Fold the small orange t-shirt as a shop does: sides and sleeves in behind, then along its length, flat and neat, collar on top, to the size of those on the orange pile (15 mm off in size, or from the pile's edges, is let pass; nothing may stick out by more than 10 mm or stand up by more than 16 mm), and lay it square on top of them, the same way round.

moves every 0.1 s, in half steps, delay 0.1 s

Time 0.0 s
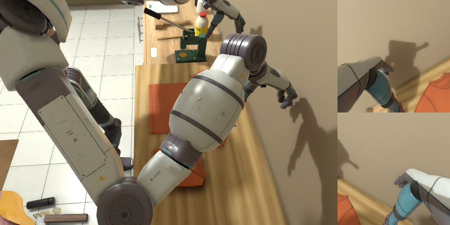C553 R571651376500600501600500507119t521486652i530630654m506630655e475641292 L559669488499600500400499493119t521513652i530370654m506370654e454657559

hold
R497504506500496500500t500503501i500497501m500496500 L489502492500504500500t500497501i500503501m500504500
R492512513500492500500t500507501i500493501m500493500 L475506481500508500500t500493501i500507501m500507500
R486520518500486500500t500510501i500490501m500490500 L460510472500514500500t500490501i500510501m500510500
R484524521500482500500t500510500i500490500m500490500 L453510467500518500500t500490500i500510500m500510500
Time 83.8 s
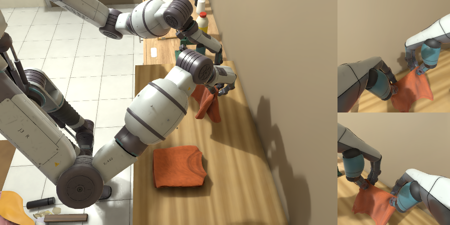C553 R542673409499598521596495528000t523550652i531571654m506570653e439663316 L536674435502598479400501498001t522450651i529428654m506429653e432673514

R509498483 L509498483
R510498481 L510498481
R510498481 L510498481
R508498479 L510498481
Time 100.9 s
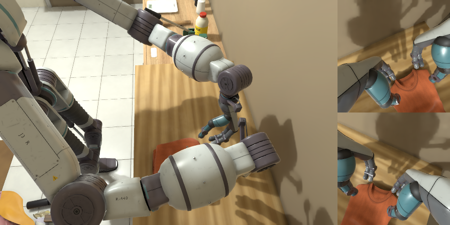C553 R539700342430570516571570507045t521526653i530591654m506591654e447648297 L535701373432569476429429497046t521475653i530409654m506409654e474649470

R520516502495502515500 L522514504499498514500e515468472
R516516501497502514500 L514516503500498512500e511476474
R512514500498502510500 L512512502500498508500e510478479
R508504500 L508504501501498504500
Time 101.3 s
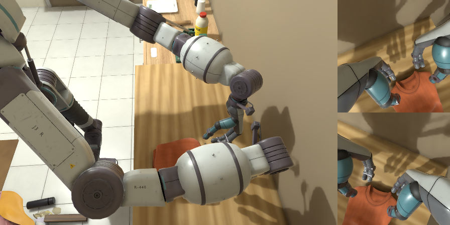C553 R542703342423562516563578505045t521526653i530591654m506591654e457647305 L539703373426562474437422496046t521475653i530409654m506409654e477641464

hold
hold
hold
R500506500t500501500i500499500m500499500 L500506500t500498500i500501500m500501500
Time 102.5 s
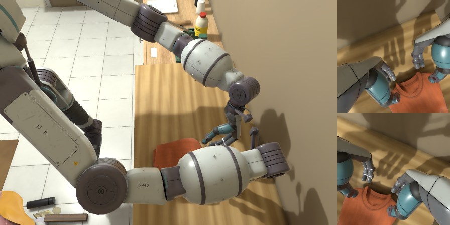C553 R542711342421560516561579504043t521526653i530590654m506590654e458649308 L538712373425560474439421495041t521473653i530411654m506411654e479639463

R498520502500498500500 L496524499e502496500
R498516502 L498516500e502494500
R498512502 L498512500e502496500
R498508500 L498506500
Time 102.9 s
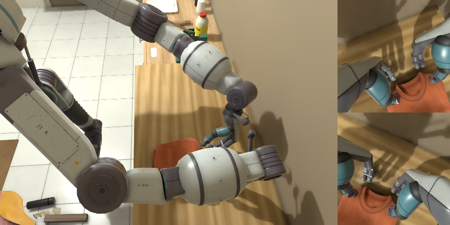C553 R541715343421560515561579505043t521526653i530590654m506590654e457650309 L537716373425560474439421496042t521473653i530411654m506411654e479639463

hold
hold
hold
hold
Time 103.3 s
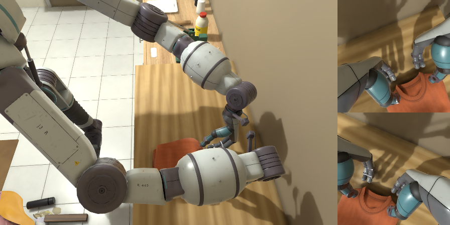C553 R541716343421560515561579505043t521526653i530590654m506590654e457650309 L537717373425560474438421495042t521473653i530411654m506411654e479638463

R500502502 L500502500
R498504502 L498504500e504492503
R496506501 L496506499e506490503
R496504499 L496504501e505492505
R496504499 L494506501e503494507
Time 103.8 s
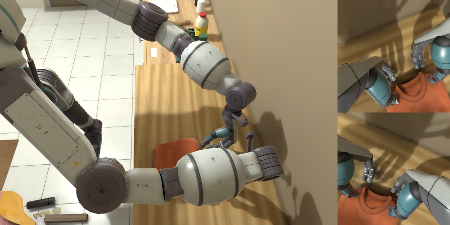C553 R541717343421560515561579505043t521526653i530590654m506590654e457651309 L537718373425561474438421495042t521473653i530411654m506411654e479637464

R494504501 L494504499e505494507
R492504500 L494504499e505494507
R490504498 L492504500e504496509
R490502498500502498500 L492502500e502498511
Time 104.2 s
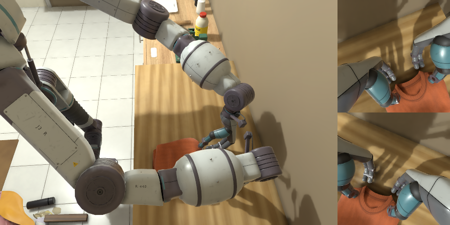C553 R539718343421560515561579505043t521526653i530590654m506590654e456651308 L535719373425560474438421495042t521473653i530411654m506411654e480636465

R490502500 L490500498
R488504500 L488504500
R488500500 L488502500
R488502498 L490502500
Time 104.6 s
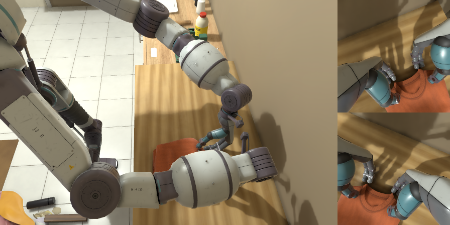C553 R537718343422561515562579504042t521526653i530590654m506589654e453652306 L534719373425561474438421495042t521473653i530411654m506411654e480636467

R490502500 L490502500m500499501
R490500500 L490502498
R488500500 L490500498
R504500501 L502500500
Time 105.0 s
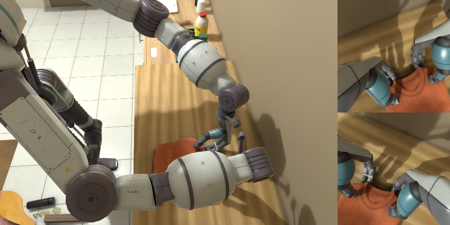C553 R535718343422561515562578504042t521526653i530590654m506589654e451653305 L531719373425561474438422495042t521473653i530411654m506412654e480637469

Lm500498500
hold
hold
Lm500497501
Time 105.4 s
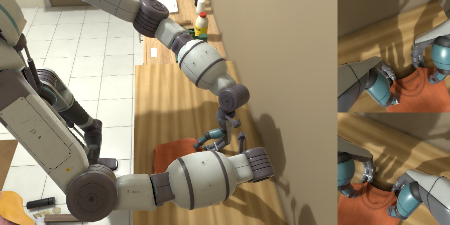C553 R535718343422560516562579504042t521526653i530590654m506589654e451653305 L531719373425561474438421495042t521473653i530411654m506412654e480637469

hold
Lm500497501
R500500498 L500500498
R498498498 L498498498
R496498497 L496498499498502500500
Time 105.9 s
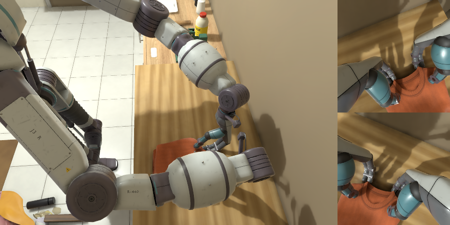C553 R535718343422561515562579504042t521526653i530590654m506589654e451653305 L531719373425561474438421495042t521473653i530411654m506411655e480637469

R494498499 L496498499m500498500
R494498499 L494498499500500502500
R494498499 L492498499
R492498499 L492498499m500501499
